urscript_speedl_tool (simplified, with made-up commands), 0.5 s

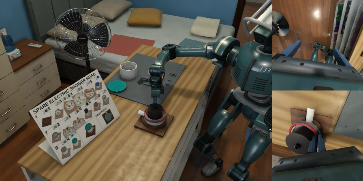R 102 916 1052, 0 99 -16, 4 16 99, 6. L 490 765 639, 0 100 0, -76 0 65, 110. Base. Camera 1802, 0 61 79, 100 0 0

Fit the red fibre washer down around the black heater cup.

right: speedl(in_tool([0.000, 0.002, 0.009, 0.00, 0.00, 0.00]), a=5)
right: rq_move(232)
left: speedl(in_tool([0.000, 0.000, 0.000, 0.00, 0.00, 0.00]), a=5)
left: rq_move(0)
set_base([0.000, 0.000, 0.000])
